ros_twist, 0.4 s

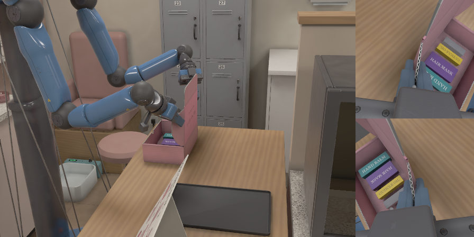R 552 -119 183, 36 64 -68, 86 -51 -2, 7. L 559 154 183, 33 -66 -68, -89 -46 2, 7. Base. Camera 857 -1396 730, -22 90 -38, 97 22 -3

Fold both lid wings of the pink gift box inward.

right_twist: {linear: {x: -0.014, y: 0.013, z: 0.001}, angular: {x: -0.01, y: -0.02, z: -0.72}}
right_gripper: {position: 0.004}
left_twist: {linear: {x: -0.016, y: -0.011, z: -0.001}, angular: {x: 0.03, y: -0.01, z: 0.71}}
left_gripper: {position: 0.007}
cmd_vel: {linear: {x: 0.000, y: 0.000}, angular: {z: 0.000}}
